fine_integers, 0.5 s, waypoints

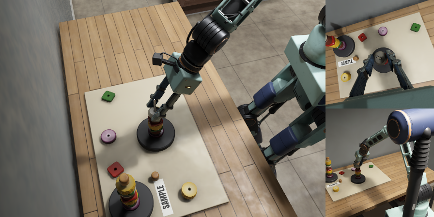R 629 175 168, 49 8 -87, 18 -98 0, 41. Base. Camera 660 650 844, -6 -57 -82, -99 11 0
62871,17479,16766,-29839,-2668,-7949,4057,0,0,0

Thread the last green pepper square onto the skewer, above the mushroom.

62763,17460,16500,-29825,-2661,-7961,5872,-18,-24,0
